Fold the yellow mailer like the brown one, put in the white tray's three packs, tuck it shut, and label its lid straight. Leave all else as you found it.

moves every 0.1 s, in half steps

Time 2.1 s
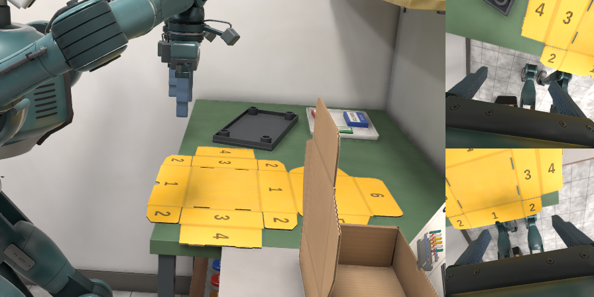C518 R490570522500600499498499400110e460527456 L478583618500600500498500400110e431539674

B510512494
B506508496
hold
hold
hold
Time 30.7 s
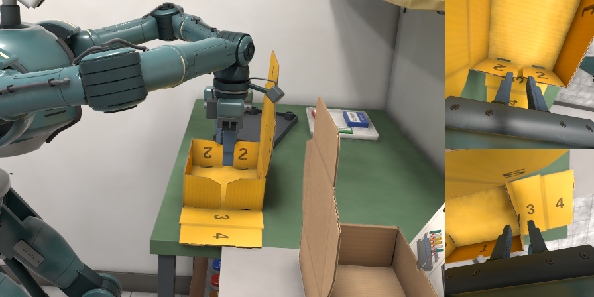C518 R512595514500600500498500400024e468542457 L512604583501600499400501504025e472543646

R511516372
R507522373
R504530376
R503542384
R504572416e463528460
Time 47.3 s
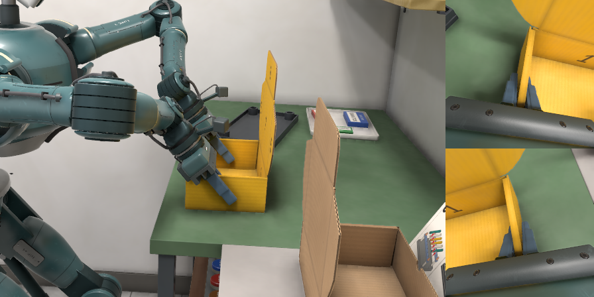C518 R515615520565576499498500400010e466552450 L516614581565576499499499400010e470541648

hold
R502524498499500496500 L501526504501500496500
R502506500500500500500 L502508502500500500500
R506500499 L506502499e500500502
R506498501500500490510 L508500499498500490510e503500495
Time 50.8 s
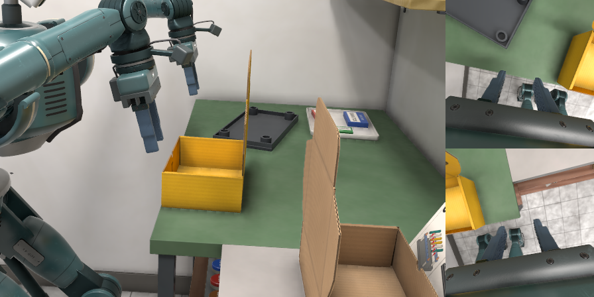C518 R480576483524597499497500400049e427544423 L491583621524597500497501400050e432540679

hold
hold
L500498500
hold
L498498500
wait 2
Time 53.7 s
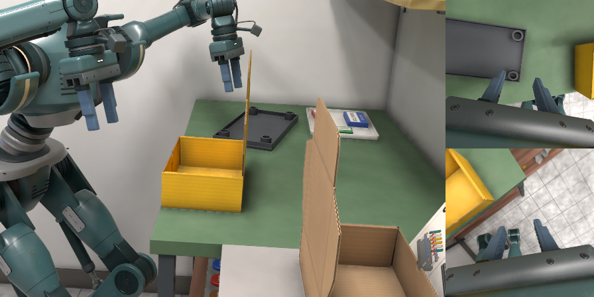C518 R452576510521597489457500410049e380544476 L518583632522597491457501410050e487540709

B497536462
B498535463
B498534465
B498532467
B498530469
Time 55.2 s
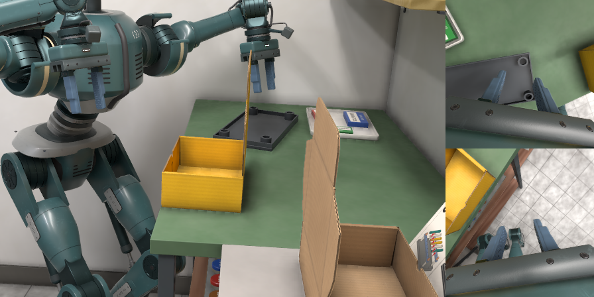C518 R441576533518597484434500425049e362543520 L537583632518597485434501425050e529540715

hold
hold
hold
L534504523500498500500
L571508547500494500500
L591514562500482502500
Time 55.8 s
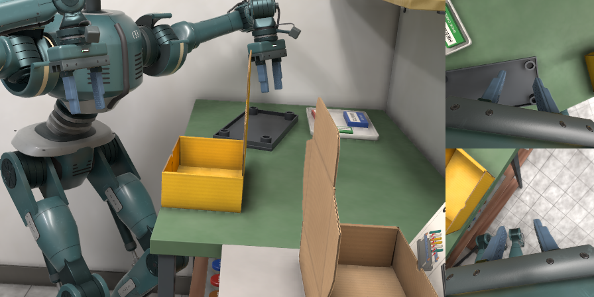C518 R441576533518597484434500425049e362544520 L545584637519597485435501424050e528545719

L598514567500470502515
L603514570500462500500
L605514570500458500500
L605514570502456502500e497502505
L603514568502458502500
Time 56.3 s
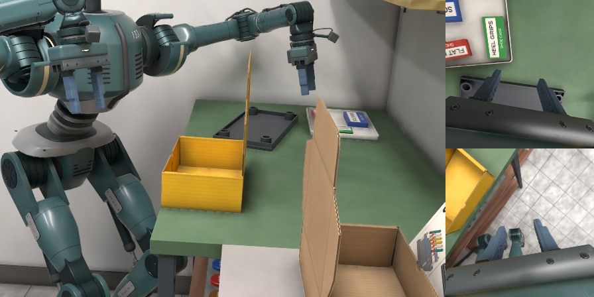C518 R441576533518597484434500425049e362544520 L573588657520598493466500406065e526551724

L600518564500462500500
L593532561500468500500
L566550542502482498500
L536558522502494498500
L516540510
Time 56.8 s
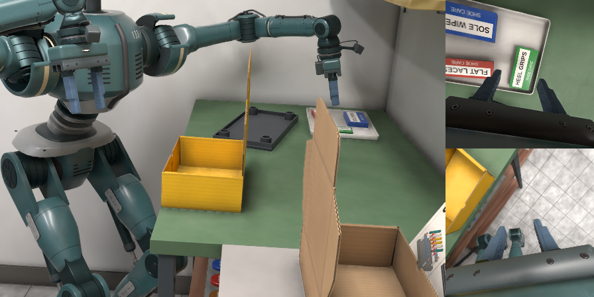C518 R441576533518597484434500425049e362544520 L593599670520598498488500401065e527553722

hold
hold
hold
hold
hold
L500536498500500500484
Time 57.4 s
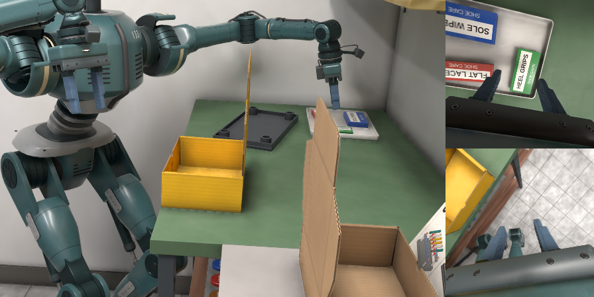C518 R441576533518597484434500425049e362544520 L593600671521598498488500401065e527553722

L499570496
L497574496
L498558498
L500532500
L500510500
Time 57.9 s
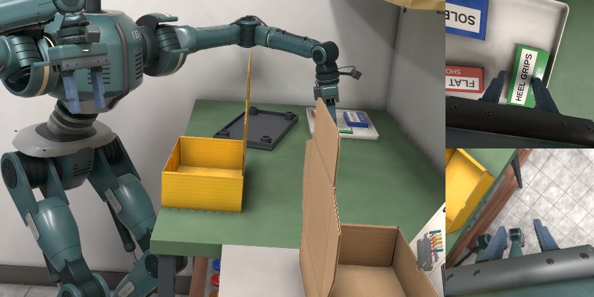C518 R441576533518597484434500425049e362544520 L593616670521598498488500401049e528556722

hold
hold
L501502508
L502502514
L503502518
L503500518
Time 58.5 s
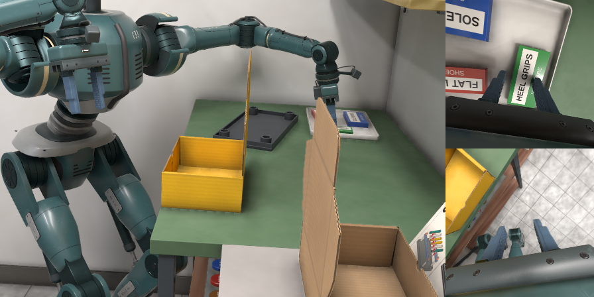C518 R441576533518597484434500425049e362544520 L593616672521598497488500401049e527557723

L502492510
L500480498500500500522
L498476486
L497482480
L498492486
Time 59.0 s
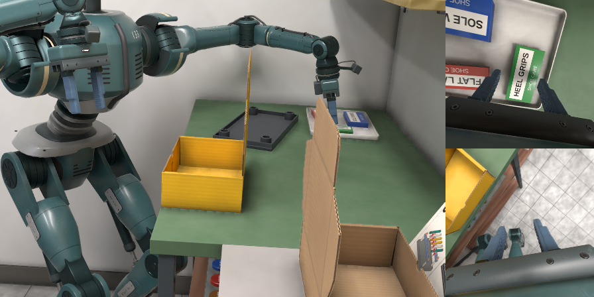C518 R441576533518597484434500425049e362544520 L593612671521598497488500401071e527556723

hold
hold
hold
L503526495500502500500
L503548491500502500480
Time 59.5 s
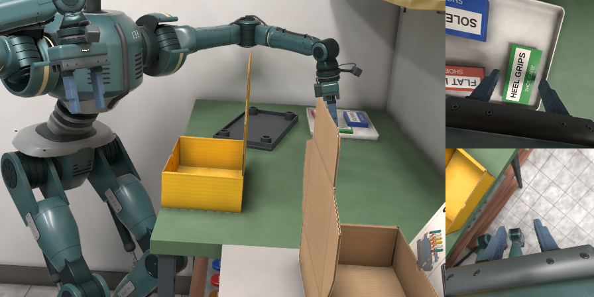C518 R441576533518597484434500425049e362544520 L593614670521598497487500401071e528556722

L503536493
hold
hold
hold
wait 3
L487460492
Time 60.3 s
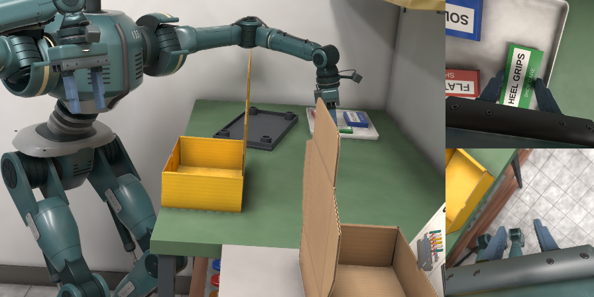C518 R441576533518597484434500425049e362544520 L594618669521598497487500401054e528556721

L466422481
L438416466
L413432452500500502500
L397450442
L389464440
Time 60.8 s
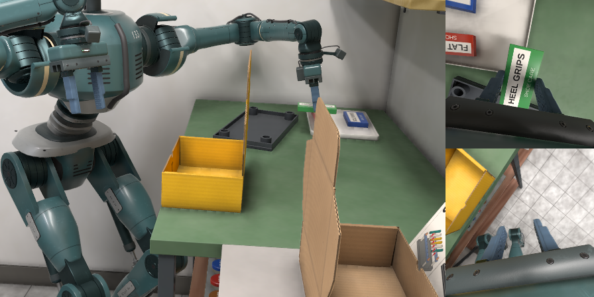C518 R441576533518597484434500425049e362544520 L578600660521598497487500401054e526555724

L386470438500498502500
L386472434
L387474432e520460460
L387476432500498502500e522448450
L389478427e525442433
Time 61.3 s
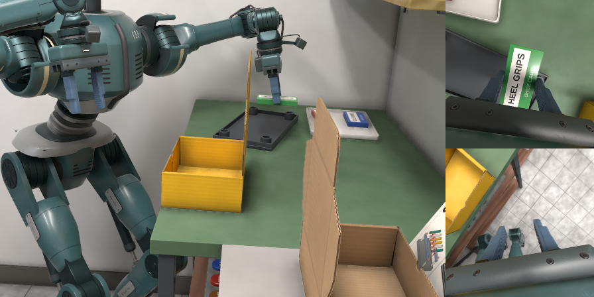C518 R441576533518597484434499425049e362543520 L544591640522598498488500401054e530547716

L393484420e526440415
L396490414501498504500e521434395
L400494409e512434380
L403496405500498502500e505440369
L408498400e493448361
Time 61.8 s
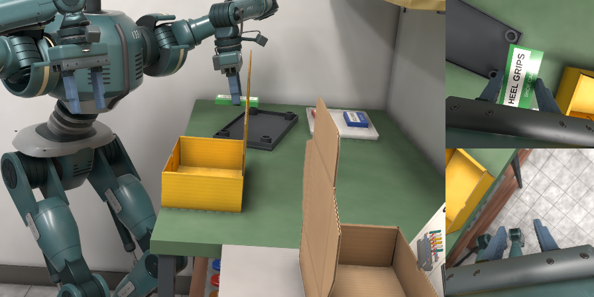C518 R441576533518597484434499425049e362544520 L517587617521598499490501401054e535529686

L423502391498498502500e481460361
L436504381
L453508374
L468512369498498500500
L482512365
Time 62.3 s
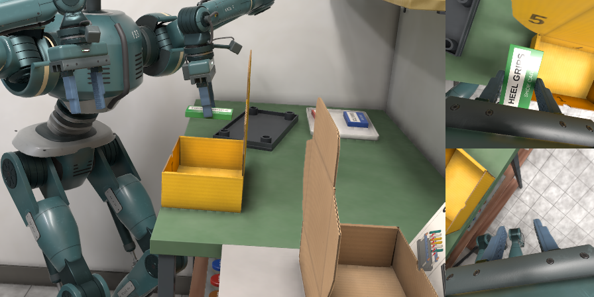C518 R441576533518597484434499425049e362543520 L501588584521598499492501400054e527524649

L489512364e449520391
L491514364e440526394
L492514366e432536398
L492512380e432540410
L494510402e435538428
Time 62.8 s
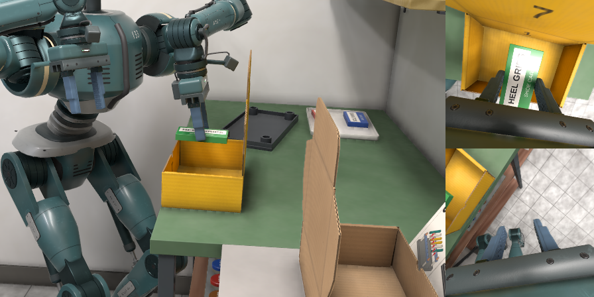C518 R441576533518597484434499425049e362543520 L499591549520598499492501400054e510532621

L497508444
L499504480
hold
hold
hold
hold
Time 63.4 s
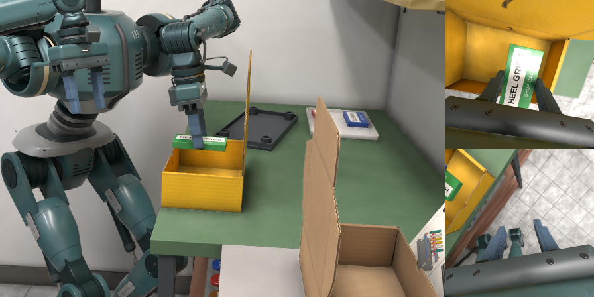C518 R441576533518597484434500425049e362544520 L498592542521598499492500400054e505535615

L513532494
L525564490
L519588493
L508596497e507540493
L500582500e505536493
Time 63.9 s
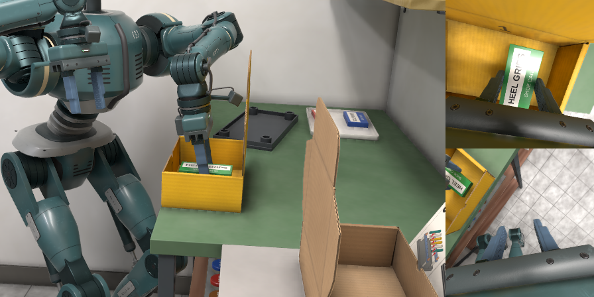C518 R441576533518597484434500425049e362543520 L502607541520598499492500400054e507544613

L498558500e503528495
L500530500
hold
hold
hold
hold
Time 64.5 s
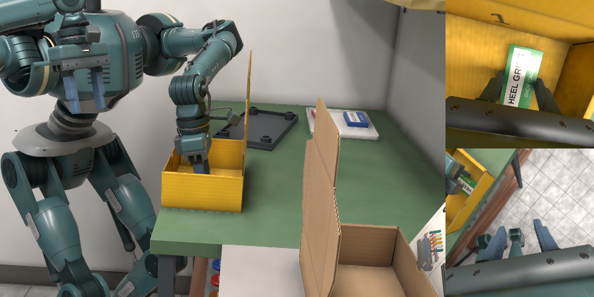C518 R441576533518597484434500425049e362543520 L502618541521598499492500400054e507548613

L500500500500500500510
hold
hold
hold
L500494500
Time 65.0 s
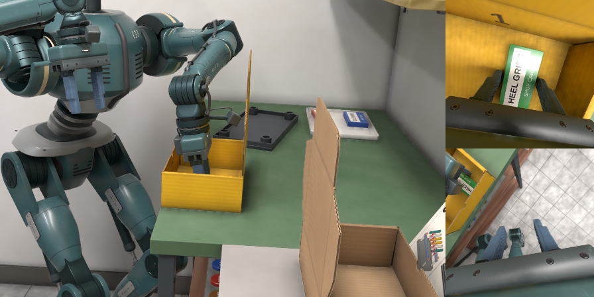C518 R441576533518597484434500425049e362543520 L502618541521598499492500400064e507548613

L498458500
L497418505
L496398523
L495398545e521430543
L499422577e541432566
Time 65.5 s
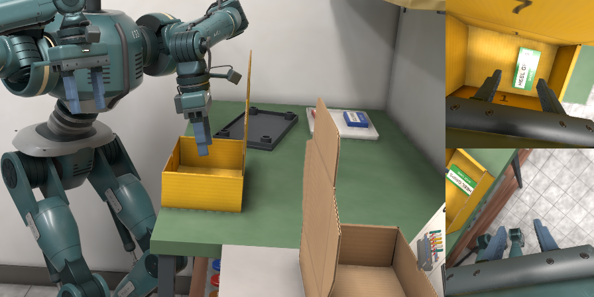C518 R441576533518597484434500425049e362543520 L501597546521598498492500400064e510536619

L503452605e557444584
L508476620e562458595
L507494627502498502500e557470598
L508502631504492499500
L509502628504484499500
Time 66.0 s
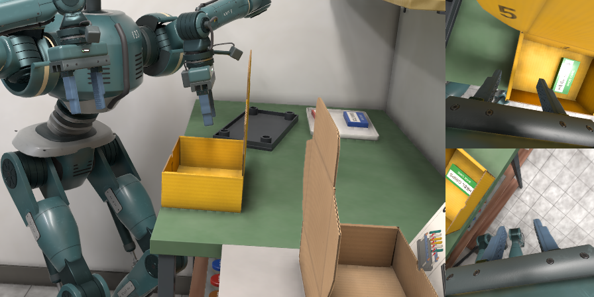C518 R441576533518597484434500425049e362544520 L503590581522598499495500400064e525524644

L511502626504478499500
L513504628506474497500
L527504623505472495500e518492598
L542506619506470497493e516502607
L559508612506468497500
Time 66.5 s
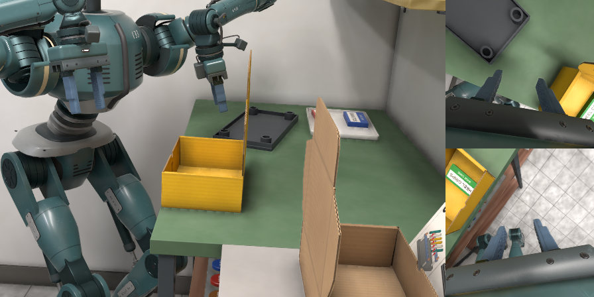C518 R441576533518597484434500425049e362544520 L511591615524597507521502402057e532523672

L576508601507466495500
L588508591507464495500
L597510585507464495500
L601512581505464495500e495542582
L601512581505462493500e490538575
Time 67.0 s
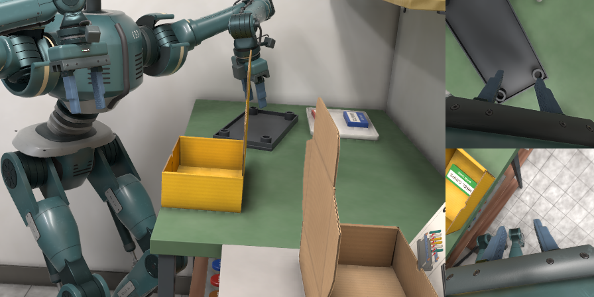C518 R441576533518597484434500425049e362544520 L535593639524595520552505415057e534534700

L601510581507462493500e490542564
L603510582507462495500e489540555
L603510582507462493500e489534542
L603510582507462493500e490530536
L601512583505462493500e492524526
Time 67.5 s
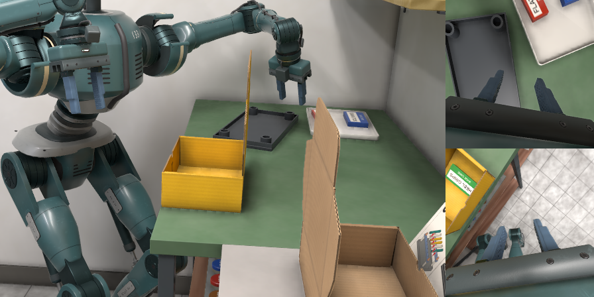C518 R441576533518597484434500425049e362544520 L560595659519593532577506436057e531544714

L601512581505464493500
L603510582507464493500
L603510582507466493500
L603510584505468493500
L603510584505470493500
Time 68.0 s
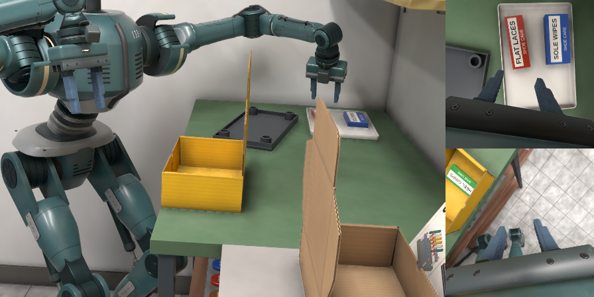C518 R441576533518597484434500425049e362543520 L590598683511591541594503467057e531547715

L603510582507472493500
L600510579507472493500e526508449
L587508571505476495500
L570508557503480495500
L540502532503488495500
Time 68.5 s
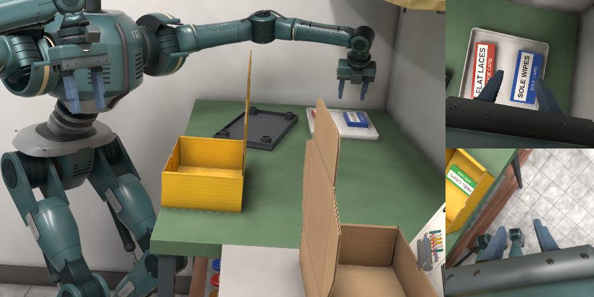C518 R441576533518597484434500425049e362543520 L612600701504589546599501490057e538549701

L514500512
hold
hold
L506536499
L508568499
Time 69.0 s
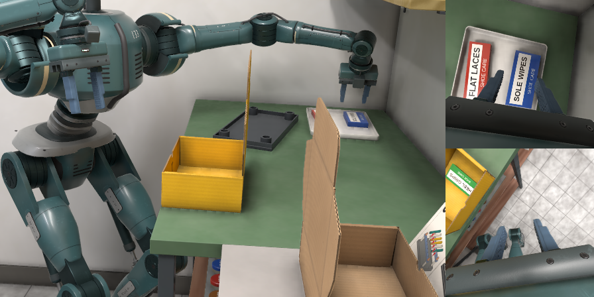C518 R441576533518597484434500425049e362543520 L613603702504588547600500490057e539551698

L506572501
L504556501
L502532500
hold
hold
hold
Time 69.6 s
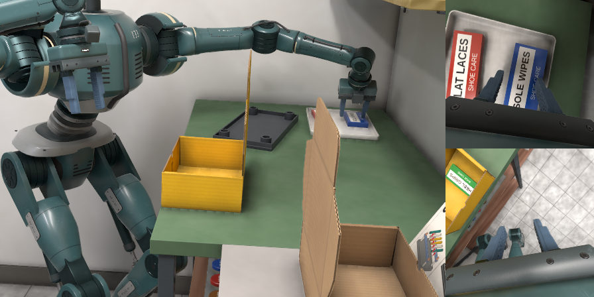C518 R441576533518597484434500425049e362543520 L614615702505588547600500491057e540556697

L490504500
L482504501
L476504504
L476502504
L486492502
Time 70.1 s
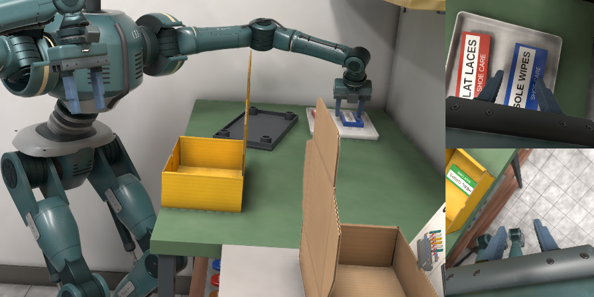C518 R441576533518597484434500425049e362543520 L610615702506588547600499490057e538555703

L500480502498500502521
L514478498
L518484497
L512492498
hold
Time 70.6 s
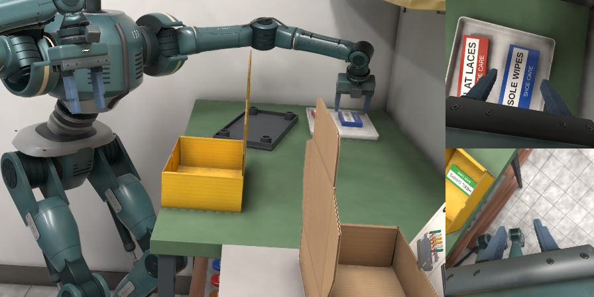C518 R441576533518597484434500425049e362543520 L612611702505589546600500490078e539554700

hold
L500500502
L502504502
L502526500502500500500
L501544496
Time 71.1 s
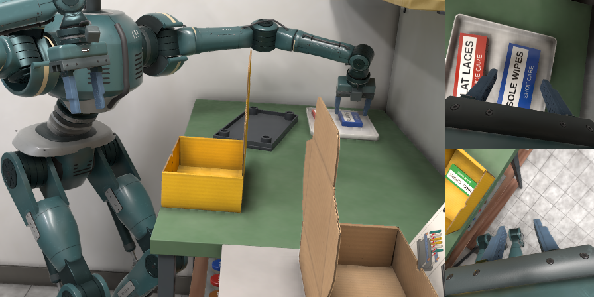C518 R441576533518597484434500425049e362543520 L612613702505588547600500490078e539555699

L501532496
hold
L500500500
L500500500500500500481
hold
hold
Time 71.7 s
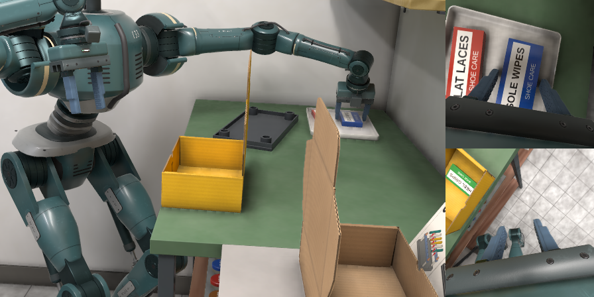C518 R441576533518597484434500425049e362543520 L612617702505588547600500490069e539557699

hold
hold
hold
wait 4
L492462489
L482426475500504500500
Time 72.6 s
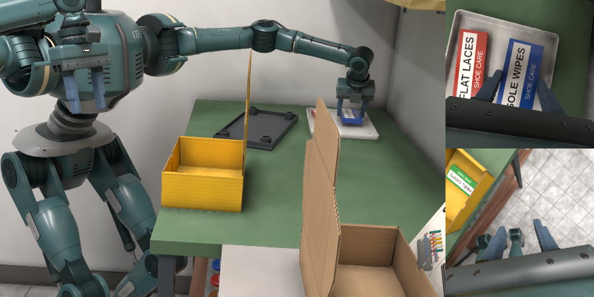C518 R441576533518597484434499425049e362543520 L611612700505588547599500490062e539555699

L461428446500512500500
L438454421500520502500
L428476407500526502500e487486529
L423490401500530502500e492490515
L422496397500534502500e496488503
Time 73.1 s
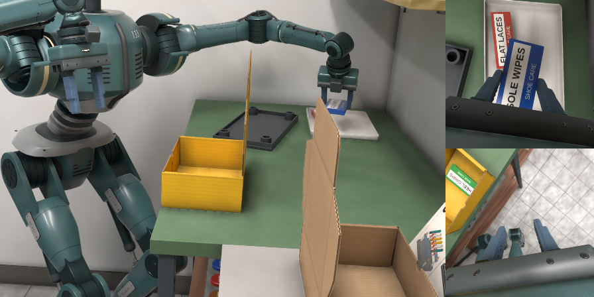C518 R441576533518597484434500425049e362543520 L596602680514588545595500470062e535550707

L422498395500536502500
L420498398500536502500
L420498400500538502500
L415498405500540502500e509484468
L408494410500540502500e507480470
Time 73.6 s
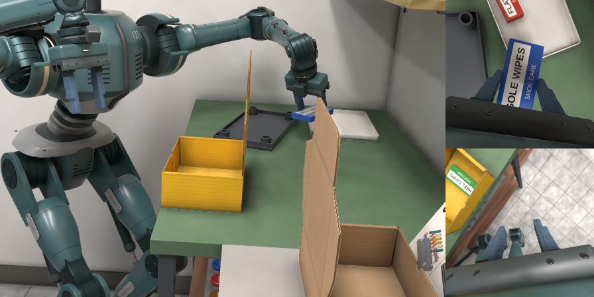C518 R441576533518597484434499425049e362544520 L574601652529588538578500438062e537547702

L402490421498540502500e506482473
L393488431498542502500e505482469
L388486438500542502500e505476467
L385484444500540502500e505474457
L384484446500540502500e503472445
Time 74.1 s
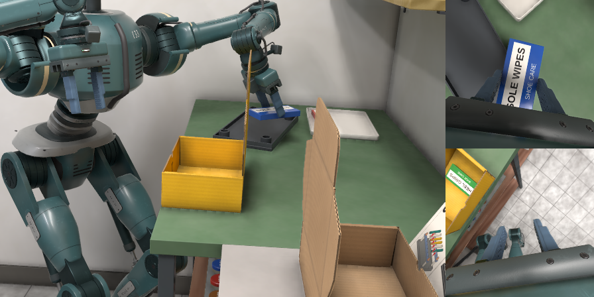C518 R441576533518597484434500425049e362543520 L545597633542588523549500413062e538541693

L384484446500540502500e501468433
L385484444500538502500e497464419
L387484442500536502500e488458405
L394486435500534502500
L404486423500534502500
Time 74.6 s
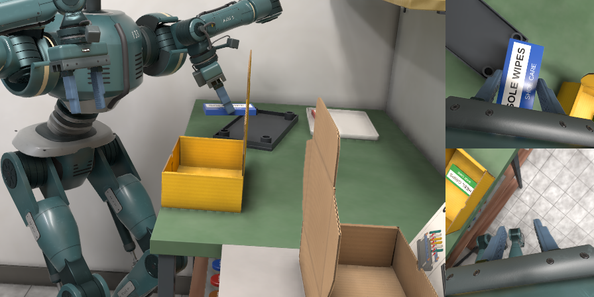C518 R441576533518597484434499425049e362543520 L512592615548588506511500401062e536530669

L427490403501530504500
L451494387501526504500
L473496375500520502500e462498407
L486496370498512500500e459502414
L496498369498506500500e458510416
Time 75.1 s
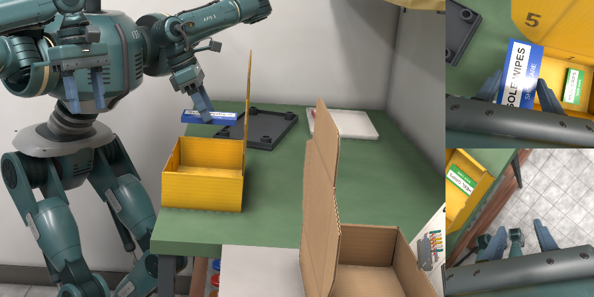C518 R441576533518597484434499425049e362544520 L502590586547588498493501400062e526528642

L503504372
L506526390
L508556415
L508588452
L507610483e500554476
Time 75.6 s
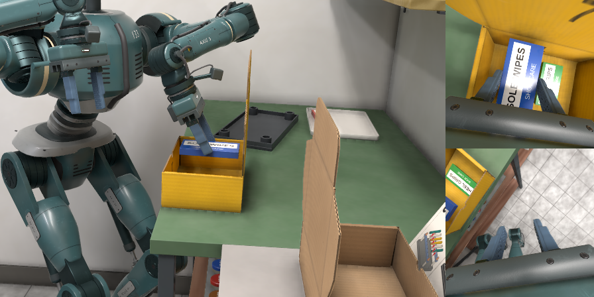C518 R441576533518597484434500425049e362543520 L503601561547588498493501400062e517538624

L504602497e504548485
L500578500e502538489
L500542500
L502512500
hold
L500504500
L500500500
hold
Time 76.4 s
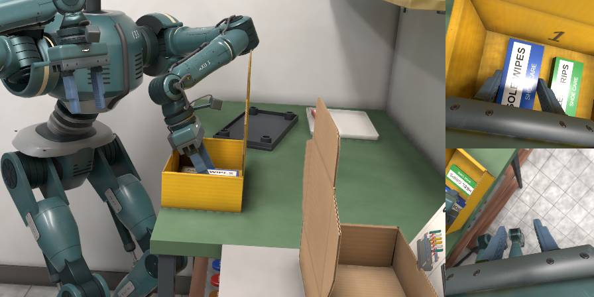C518 R441576533518597484434500425049e362544520 L504617561547588497492501400062e518546622

hold
hold
L500500500500500500510
hold
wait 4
L500498500
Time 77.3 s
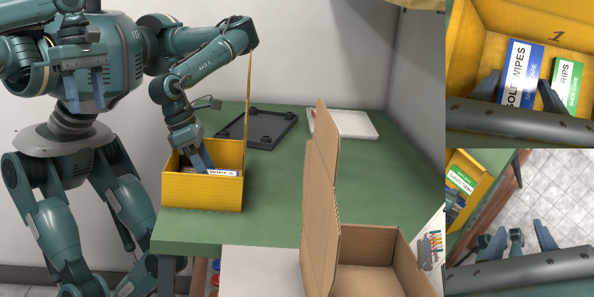C518 R441576533518597484434500425049e362544520 L504618561547588497492501400072e518546622

L500466500
L498426500
L497400519
L497396543e513438544
L505422576503510504500e534446569
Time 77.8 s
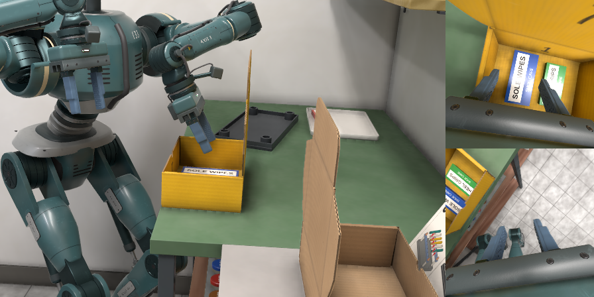C518 R441576533518597484434500425049e362544520 L503598566547588497492500400072e519535628

L508458608507522507500e554468594
L513486626512532510500e561488611
L516500631514540512500e562502626
L530506629514544514500e556518641
L546508620517548515500e546534655
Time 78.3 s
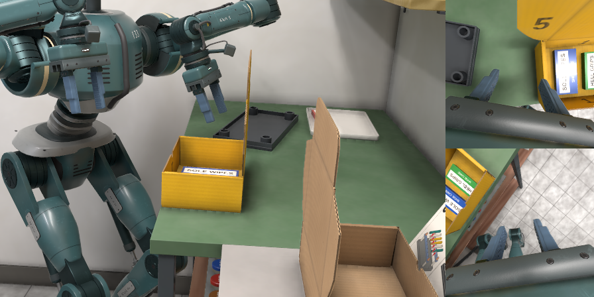C518 R441576533518597484434500425049e362543520 L507592595538592492465506407072e535532660

L568510606517550515500e529548663
L587512595517552515500e511556662
L599514583517554515500e493556643
L608512575517556515490
L612512575519554515500
